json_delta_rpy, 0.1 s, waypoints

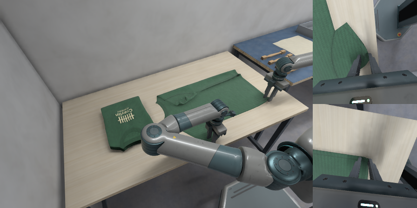R 507 -271 14, 0 0 -100, -100 0 0, 28. L 390 239 15, 0 0 -100, -100 0 0, 29. Base. Camera -35 659 897, 67 -20 -72, -37 -93 -9

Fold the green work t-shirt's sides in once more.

{"right": {"position": {"x": 7.3, "y": 0.0, "z": -2.9}, "rotation": {"roll": 0.0, "pitch": 0.5, "yaw": 0.0}, "grip": 0.14}, "left": {"position": {"x": 7.8, "y": 0.6, "z": -2.3}, "rotation": {"roll": 0.1, "pitch": -0.8, "yaw": 0.2}, "grip": 0.16}, "base": {"forward": 0.7, "left": 0.0, "turn_left": 0.0}}
